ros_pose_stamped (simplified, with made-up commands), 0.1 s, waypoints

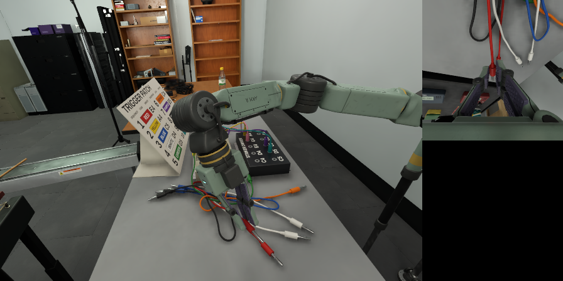R 722 337 92, -38 13 -91, -68 -71 18, 13. Base. Camera 706 626 447, 22 -84 -49, -97 -22 -6
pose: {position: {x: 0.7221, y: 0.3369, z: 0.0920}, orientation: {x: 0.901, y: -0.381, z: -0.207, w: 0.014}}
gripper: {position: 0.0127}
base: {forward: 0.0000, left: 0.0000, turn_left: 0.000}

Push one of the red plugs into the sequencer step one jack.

pose: {position: {x: 0.7232, y: 0.3335, z: 0.1079}, orientation: {x: 0.921, y: -0.354, z: -0.165, w: 0.010}}
gripper: {position: 0.0000}
base: {forward: 0.0001, left: 0.0006, turn_left: 0.000}
